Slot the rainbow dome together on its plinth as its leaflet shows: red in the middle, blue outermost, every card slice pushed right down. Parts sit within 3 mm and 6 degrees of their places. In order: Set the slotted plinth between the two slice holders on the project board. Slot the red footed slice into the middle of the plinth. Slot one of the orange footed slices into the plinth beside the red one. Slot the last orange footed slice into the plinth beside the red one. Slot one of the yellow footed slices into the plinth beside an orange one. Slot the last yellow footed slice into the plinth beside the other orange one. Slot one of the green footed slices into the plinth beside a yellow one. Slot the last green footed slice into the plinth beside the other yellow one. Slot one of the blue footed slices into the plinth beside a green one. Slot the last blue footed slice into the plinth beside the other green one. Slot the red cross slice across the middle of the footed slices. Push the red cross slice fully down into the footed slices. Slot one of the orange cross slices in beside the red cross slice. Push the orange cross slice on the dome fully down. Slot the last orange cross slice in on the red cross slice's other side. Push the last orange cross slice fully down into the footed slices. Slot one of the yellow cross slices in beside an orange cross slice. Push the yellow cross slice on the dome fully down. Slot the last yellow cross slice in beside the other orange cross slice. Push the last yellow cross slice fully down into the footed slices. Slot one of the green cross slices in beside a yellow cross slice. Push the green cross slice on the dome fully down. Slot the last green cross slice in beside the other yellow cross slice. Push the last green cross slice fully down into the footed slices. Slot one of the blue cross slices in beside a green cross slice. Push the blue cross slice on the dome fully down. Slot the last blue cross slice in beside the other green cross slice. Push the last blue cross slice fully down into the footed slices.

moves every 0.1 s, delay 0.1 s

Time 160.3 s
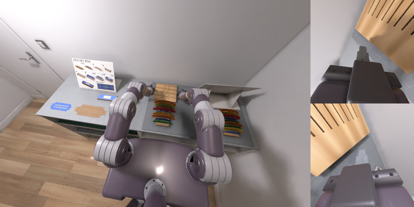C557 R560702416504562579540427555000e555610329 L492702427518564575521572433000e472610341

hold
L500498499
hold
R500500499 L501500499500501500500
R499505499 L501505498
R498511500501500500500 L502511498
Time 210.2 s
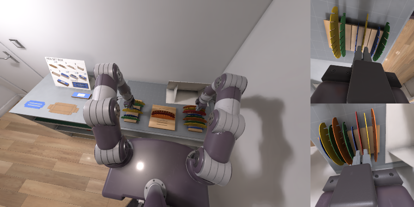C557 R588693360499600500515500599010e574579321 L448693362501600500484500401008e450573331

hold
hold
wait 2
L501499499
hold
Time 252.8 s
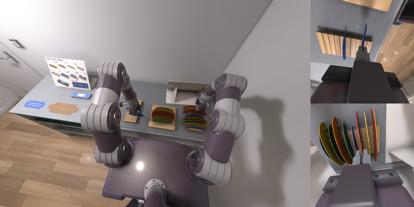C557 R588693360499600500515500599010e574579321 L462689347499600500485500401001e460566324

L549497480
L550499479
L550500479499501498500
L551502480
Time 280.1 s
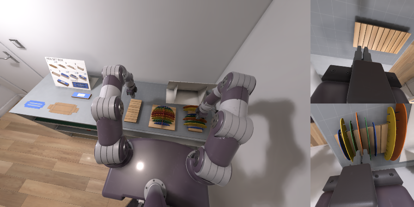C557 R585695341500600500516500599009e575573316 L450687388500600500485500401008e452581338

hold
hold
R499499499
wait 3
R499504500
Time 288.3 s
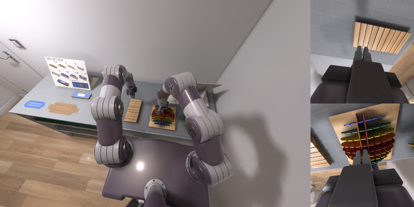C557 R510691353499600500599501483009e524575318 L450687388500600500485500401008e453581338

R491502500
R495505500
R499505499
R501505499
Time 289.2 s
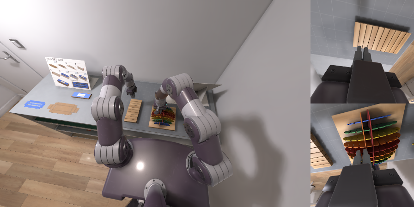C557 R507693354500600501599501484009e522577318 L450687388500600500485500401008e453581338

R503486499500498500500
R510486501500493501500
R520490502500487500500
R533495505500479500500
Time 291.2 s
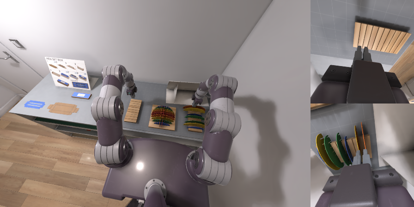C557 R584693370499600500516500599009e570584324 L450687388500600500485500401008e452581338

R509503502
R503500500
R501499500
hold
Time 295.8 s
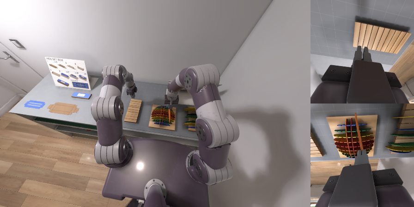C557 R526674354500600501600500499001e536561311 L450687388500600500485500401008e453581338

R490504495500508501500
R496504497
hold
hold
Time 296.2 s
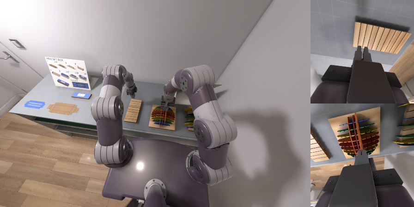C557 R520676351499600501599501484001e532562311 L450687388500600500485500401008e452581338

hold
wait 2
R502499499
hold
R501499499
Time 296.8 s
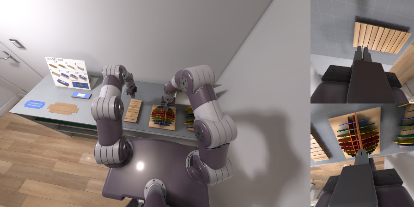C557 R520676351499600501599501484001e532562311 L450687388500600500485500401008e453581338

hold
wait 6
R501502498500501499500e500505499
R501504498
R501506498
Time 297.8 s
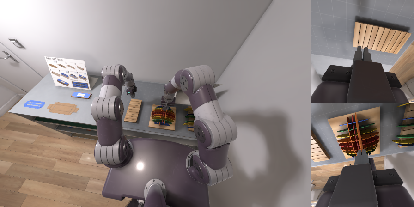C557 R520675351500600500599500483001e532561311 L450686388500600500485500401008e452580338

R501507499
R501510499
R501510499
R501511499
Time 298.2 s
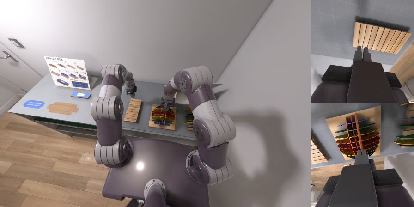C557 R520679351500600500599500483001e532563312 L450686388500600500485500401008e452580338

R501511499
R501510499
R501510498
R500511499
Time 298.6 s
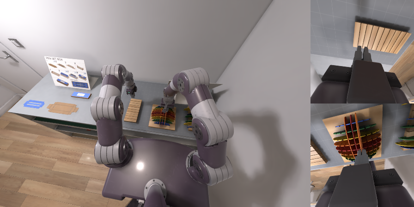C557 R520683351500600500599500483001e531567314 L450686388500600500485500401008e452580338

R500511499
R501510499
R501510499
R501508499
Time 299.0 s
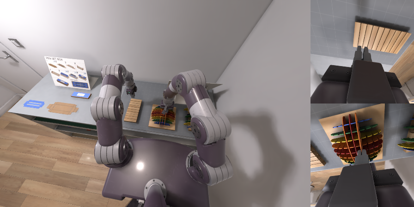C557 R520688351500600500599500483001e530570316 L450686388500600500485500401008e452580338

R500506498
hold
hold
R501499499
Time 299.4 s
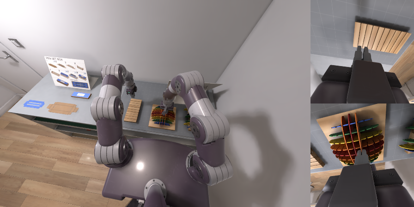C557 R520691351500600500599500483001e530573317 L450686388500600500485500401008e452580338

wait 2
R500499499500500500510
R500499499500500500508
R501499499
hold
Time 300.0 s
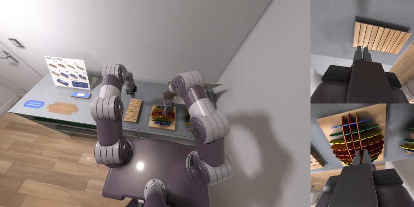C557 R520691351500600500599500483011e530573317 L450686388500600500485500401008e452580338

hold
R501495499
R501491499
R506494498
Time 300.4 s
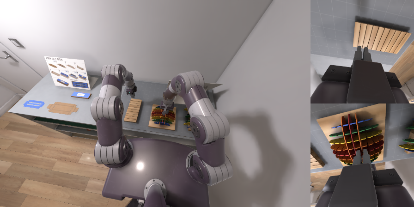C557 R520690351500600500599500483009e530572317 L450686388500600500485500401008e452580338

R511500496
R509504497
R504505499
R501505500
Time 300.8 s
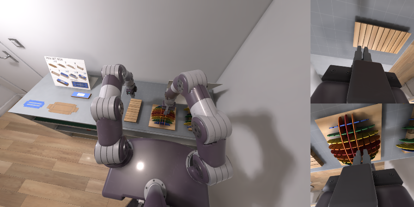C557 R523689351500600500599500483009e532571317 L450686388500600500485500401008e453580338

R501504499
hold
hold
R501493498
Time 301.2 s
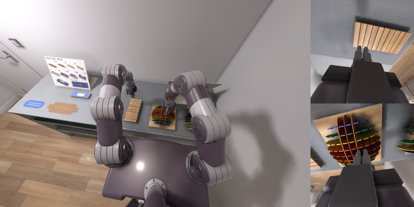C557 R523691351500600500599500483009e532573318 L450686388500600500485500401008e453580338

R501487498500499501500
R506486497500494501500
R512489495500489500500
R521494491500481500500
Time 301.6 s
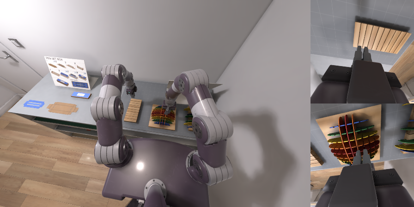C557 R524687351499600501599501487009e533569316 L450686388500600500485500401008e453580338

R528498490500474500500
R532500488500471500500
R533499487500470499500
R533499487500469499500
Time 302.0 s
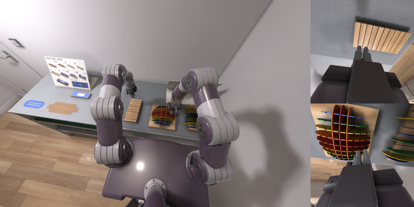C557 R535686347499600501598501521009e540566315 L450686388500600500485500401008e452580338

R533499487499469499500
R532499487499470500500
R532499488500469500500
R533500488500469499500
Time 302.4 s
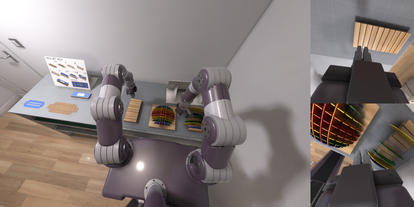C557 R548686342499600500579500561009e549564314 L450686388500600500485500401008e452580338

R533500487500469499500
R535501486500469499500
R537503486500471500500
R541509485500475500500
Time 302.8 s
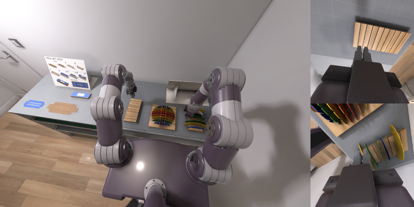C557 R562686337500600500544500590009e559564312 L450686388500600500485500401008e452580338

R543514484500481499500
R535515486500489499500
R525512491500495499500
R515508494
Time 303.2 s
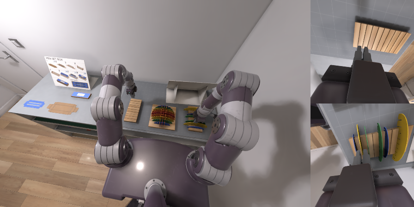C557 R577691332500600500518500598009e571567311 L450686388500600500485500401008e452580338

R507504497
R502501498
hold
hold
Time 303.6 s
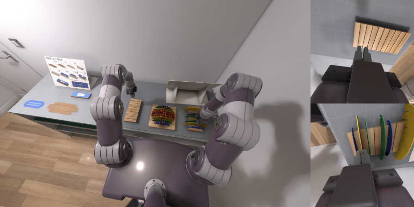C557 R583694330500600500515500599009e574570311 L450686388500600500485500401008e452580338

R501504500
R501509500
R500509500
R500506499
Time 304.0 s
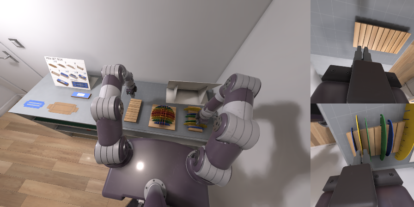C557 R583696330501600500516500599009e575571312 L450686388500600500485500401008e452580338

hold
hold
hold
hold
hold
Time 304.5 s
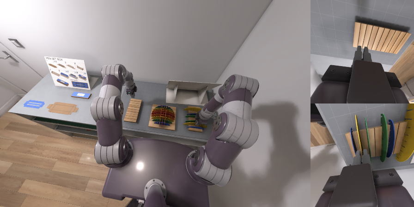C557 R583698330501600500516500599009e575573312 L450686388500600500485500401008e452580338

R499500499
hold
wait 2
R500499499500500500491
hold
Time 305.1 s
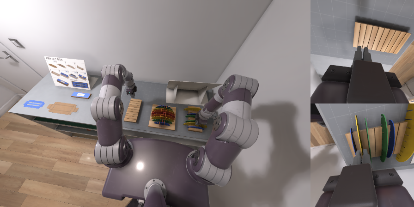C557 R583698330501600500516500599009e575573312 L450686388500600500485500401008e452580338

hold
hold
R500495499
R500487499
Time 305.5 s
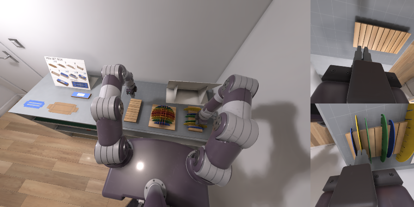C557 R583698330501600500516500599001e575573312 L450686388500600500485500401008e452580338

R496475500
R490462500
R481457502500503499500
R472458505500507500500
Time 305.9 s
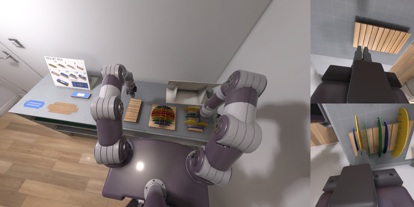C557 R580686330501600501516499599001e572564308 L450686388500600500485500401008e452580338

R463467509500514500500
R456480512500522501500
R452491514500528501500
R451497515500530501500
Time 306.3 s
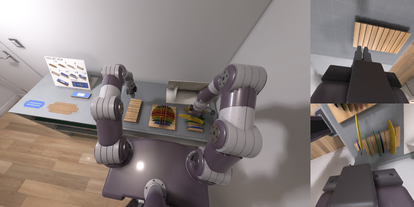C557 R564674335501600501540499592001e560554303 L450686389500600500485500401008e452580338

R451499515500531501500
R451499515500531501500
R451499515501531501500
R452500515501531501500
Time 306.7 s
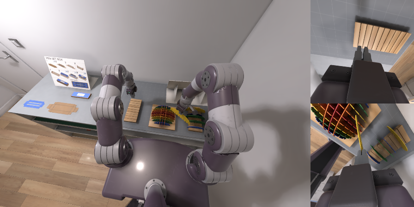C557 R544674342501600500576499565001e547555306 L450686388500600500485500401008e452580338

R452500515501532501500
R452500515501531501500
R451500515501531502500
R451500515501531502500
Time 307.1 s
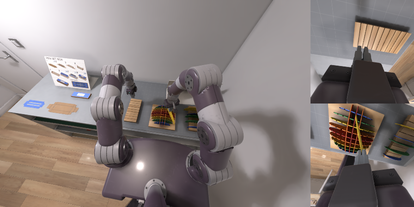C557 R524674348501600500597499525001e535559308 L450686388500600500485500401008e452580338

R457501513501528501500
R465502511501523501500
R477504507501515501500
R488504503500508501500
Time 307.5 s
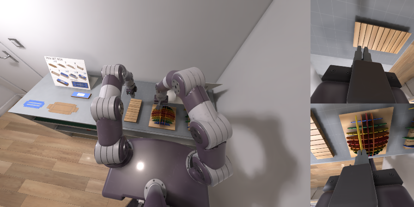C557 R507674354501600501599499488001e526564310 L450686388500600500485500401008e453580338

R496503500
hold
R501500499501500501500
hold
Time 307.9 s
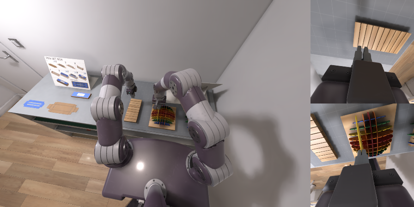C557 R505676354500600500599500484001e524566311 L450686388500600500485500401008e453580338

hold
R500499499
hold
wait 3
R502501497
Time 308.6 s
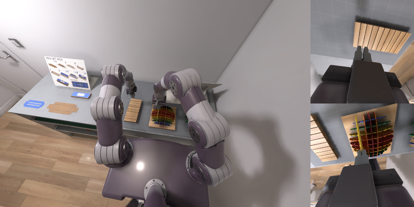C557 R505676354500600501599501484001e524566311 L450686388500600500485500401008e453580338

R502503496
R502506497
R501508498
R501509499500500500500
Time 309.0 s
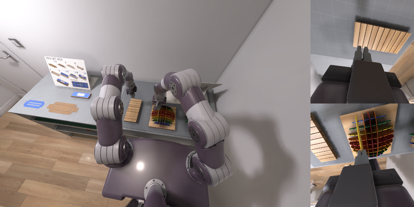C557 R505678354500600501599501484001e524567312 L450686388500600500485500401008e453580338

R501511499
R501512498
R501512498
R501512499
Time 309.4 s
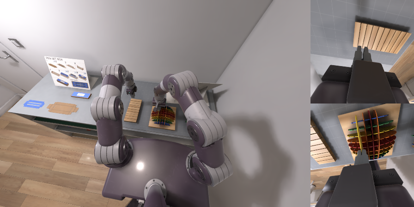C557 R505683354500600501599500484001e523570313 L450686388500600500485500401008e453580338

R501512499
R501511499
R501512498
R501509499
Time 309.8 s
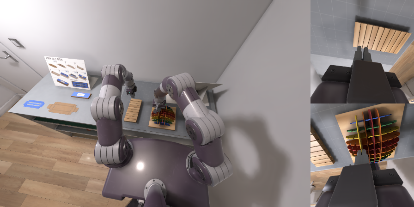C557 R505689354500600500599500484001e522574315 L450686388500600500485500401008e453580338

R501507499
hold
hold
hold
